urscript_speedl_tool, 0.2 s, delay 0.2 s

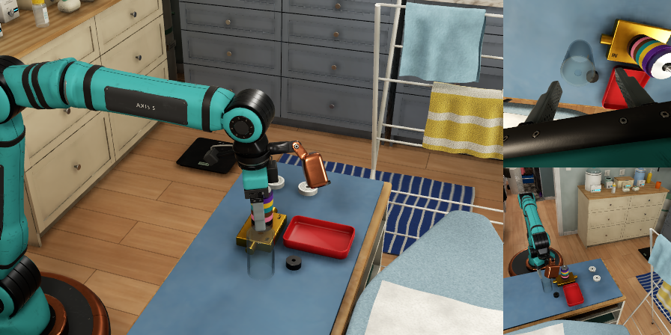R 5 776 1068, 8 100 0, -4 0 100, 78. Camera 937, -1 53 85, 100 1 0

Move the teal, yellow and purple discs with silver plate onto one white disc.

speedl(in_tool([0.040, 0.130, 0.000, 0.02, -0.69, -0.01]), a=5)
rq_move(101)
